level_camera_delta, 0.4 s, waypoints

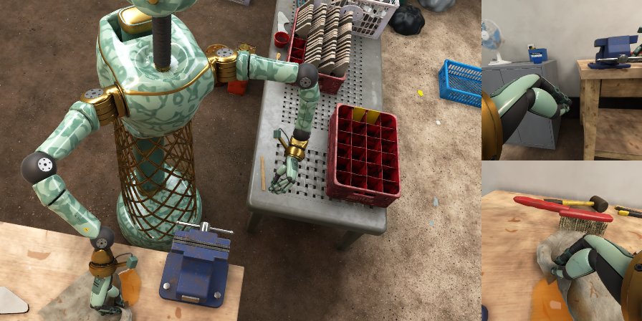R -142 1153 214, 49 83 -26, -57 8 -82, 0, tips 12 29 105, 18 40 105, 3 40 105. L 273 1183 594, -62 65 -45, -32 32 89, 0, tips 11 -36 102, 19 -40 105, 3 -42 105. Camera 1171, 13 86 50, 99 -14 0

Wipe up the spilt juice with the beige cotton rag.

R563499539501481497500t503520492i498487494m501496498 L501500501500500500500t500499500i500500500m500501499
